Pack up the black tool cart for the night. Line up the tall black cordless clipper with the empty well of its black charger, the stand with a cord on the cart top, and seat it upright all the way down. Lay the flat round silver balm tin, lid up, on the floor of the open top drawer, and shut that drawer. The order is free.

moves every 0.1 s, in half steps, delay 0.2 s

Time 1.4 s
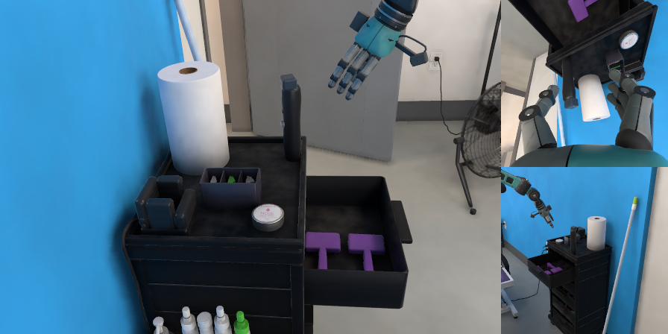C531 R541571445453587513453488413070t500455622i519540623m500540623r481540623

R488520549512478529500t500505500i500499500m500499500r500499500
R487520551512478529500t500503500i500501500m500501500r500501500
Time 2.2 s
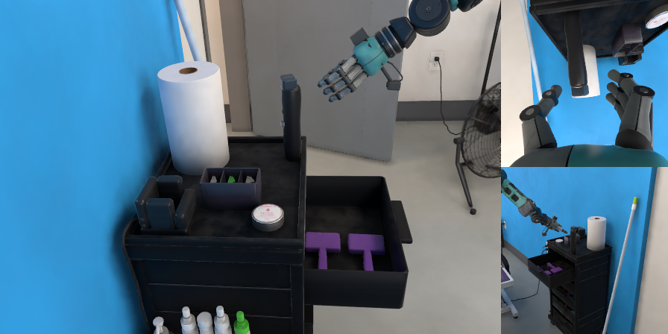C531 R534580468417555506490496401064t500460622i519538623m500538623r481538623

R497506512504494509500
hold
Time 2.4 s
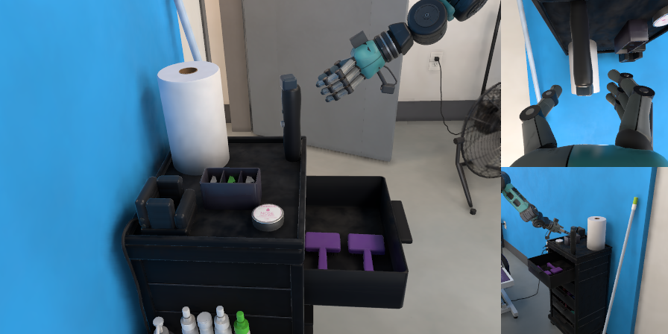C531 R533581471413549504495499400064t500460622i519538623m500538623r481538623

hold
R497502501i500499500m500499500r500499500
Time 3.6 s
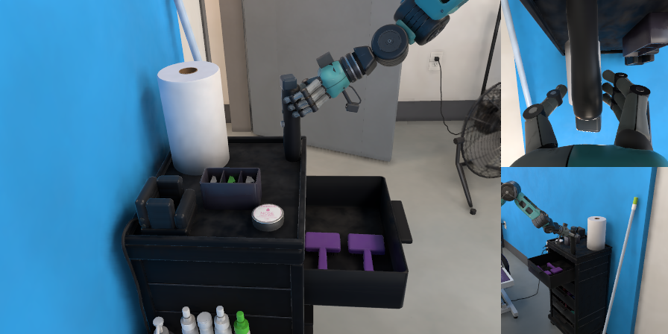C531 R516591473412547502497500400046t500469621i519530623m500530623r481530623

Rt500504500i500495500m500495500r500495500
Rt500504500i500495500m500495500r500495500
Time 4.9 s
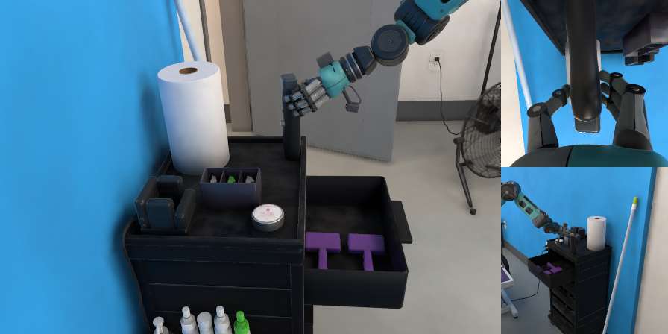C531 R516591473412547503497500400037t500476621i519525623m500527623r481524623

R491450492500502500500
R471432475500506500500
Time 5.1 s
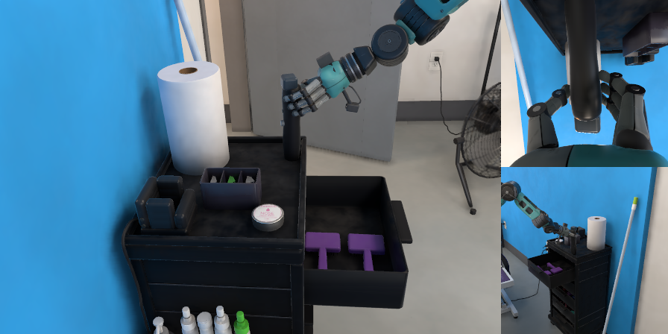C531 R516591473412547502497500400037t500475621i519525623m500527623r481524623

R451430457500508500500
R435438442500508500500
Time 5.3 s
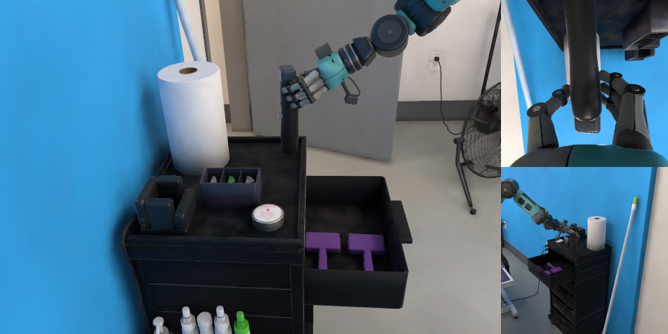C531 R514584472412547504496500400037t500475621i519524623m500527623r481524623

R428452435501510498500
R424462430501510498500
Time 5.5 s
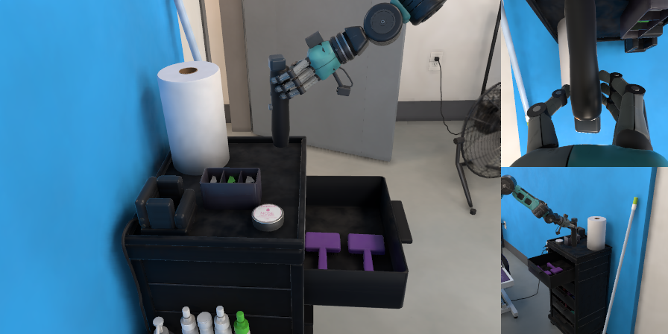C531 R510578468412547505494500400037t500475621i519524623m500527623r481524623

R424466430500510500500
R422470429498512499500
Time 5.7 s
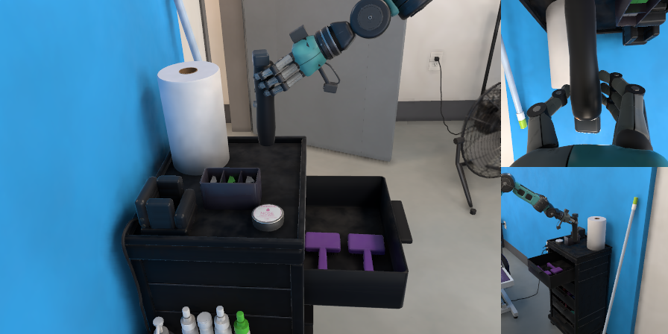C531 R500572459413548509489500401037t500475621i519524623m500527623r481524623

R419474430498512499500
R420482428500510500500
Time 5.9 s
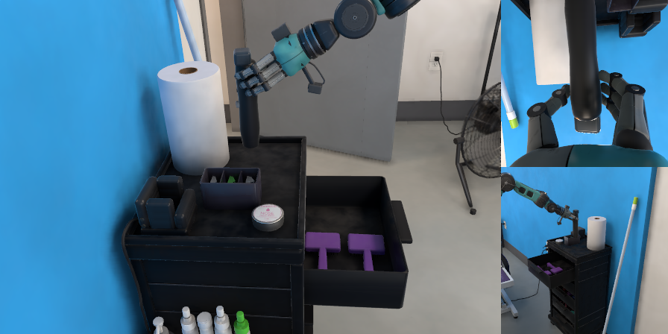C531 R491568451413548513485499401037t500475621i519524623m500527623r481524623

R420488428500510500500
R418494427501510498500
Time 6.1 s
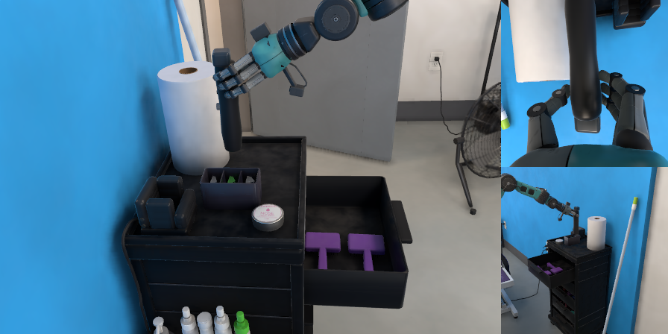C531 R484566445414549515482499402037t500475621i519524623m500527623r481524623

R420498428501510498500
R420498428500510500500
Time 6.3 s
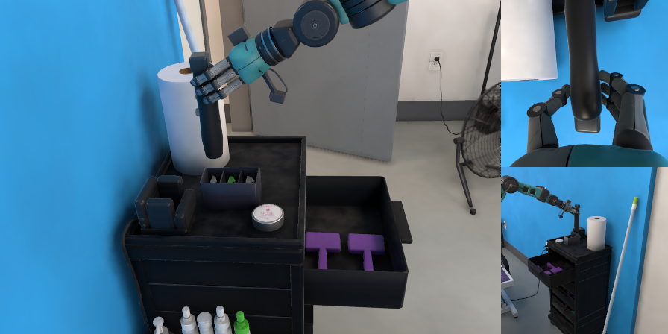C531 R473565435415549519477499403037t500475621i519524623m500527623r481524623

R424498433500510500500
R446498451500508500500
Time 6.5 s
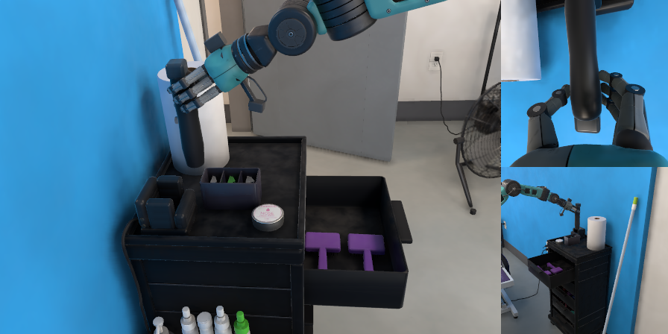C531 R466565430416550522474499403037t500475621i519524623m500527623r481524623

R465498466
R482494484501502503500
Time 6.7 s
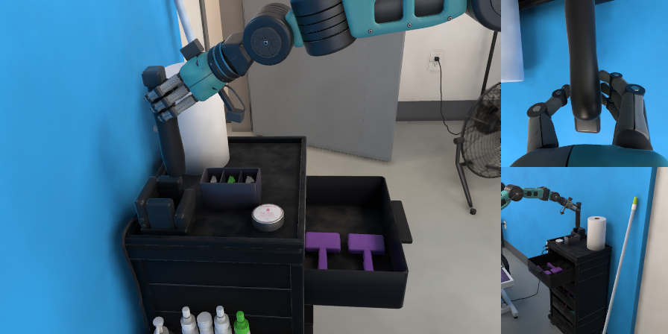C531 R456565421418550526470499405037t500476621i519524623m500527623r481524623

R491498492
hold
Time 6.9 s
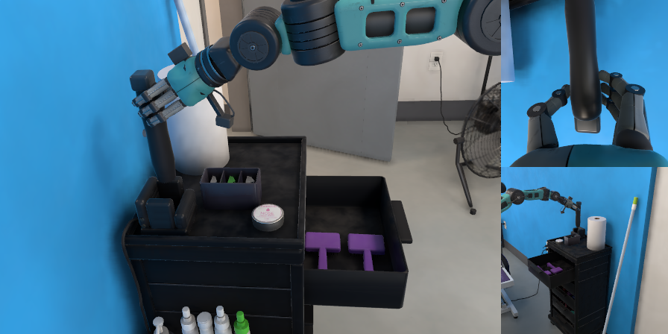C531 R454565418418550526469499405037t500475621i519524623m500527623r481524623

R500498500
hold
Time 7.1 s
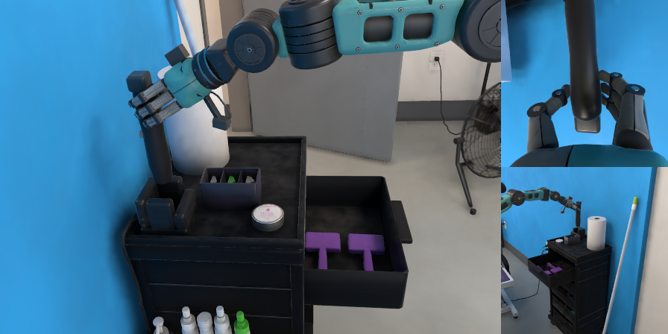C531 R453565417418550527469499405037t500475621i519524623m500527623r481524623

hold
R498516499
R499536497
R499546497
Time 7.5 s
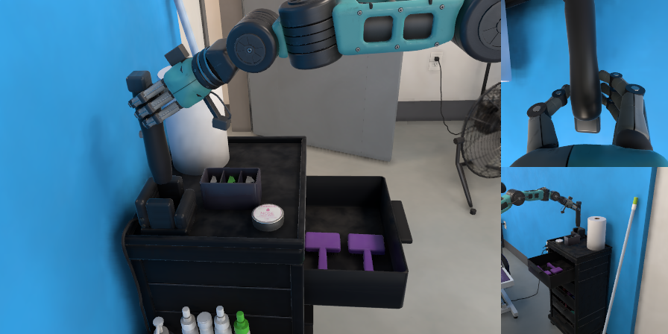C531 R453565417417550527469499405037t500475621i519524623m500527623r481524623

R500548500
R500556500
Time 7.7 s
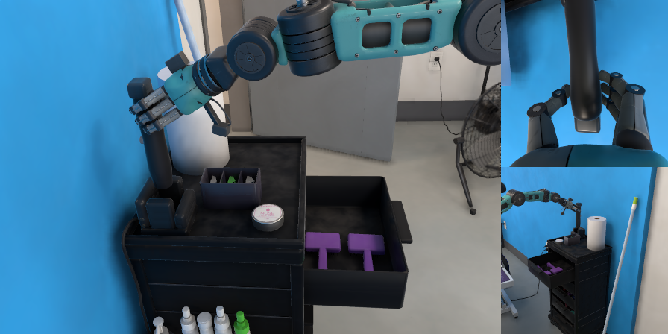C531 R452569417417550527469499405037t500475621i519524623m500527623r481524623

R502556501
R502546501
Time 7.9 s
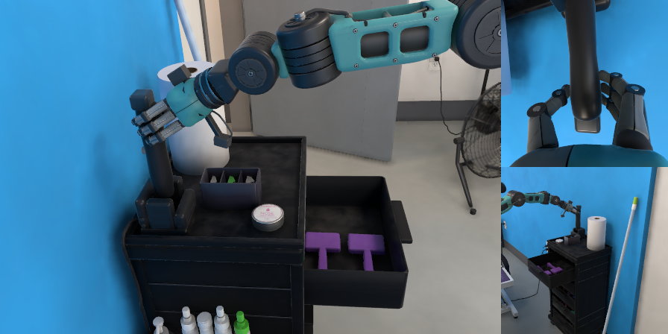C531 R452575417417550527469499405037t500475621i519524623m500527623r481524623

R500534500
R500516500
